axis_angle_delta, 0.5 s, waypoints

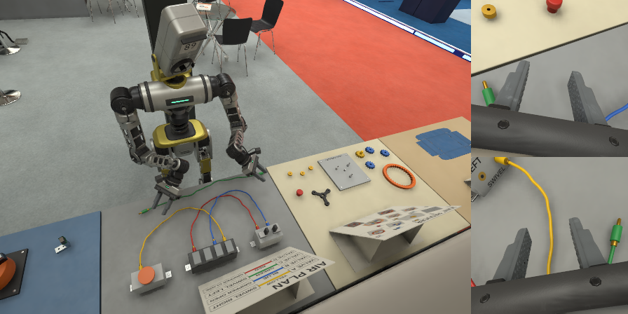R 403 -191 95, 50 -61 -61, -78 -63 0, 45. L 386 327 94, 47 64 -61, 81 -59 1, 46. Base. Camera 937 -125 1001, -59 30 -75, 37 92 8

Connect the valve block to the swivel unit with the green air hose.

right position: -6.7 -6.0 -3.8; rotation: 0.00 0.01 -1.00 28.5; gripper: 5.0
left position: -7.3 2.4 -3.8; rotation: -0.01 0.01 1.00 30.1; gripper: 5.0
base: 0.0 0.0 0.0
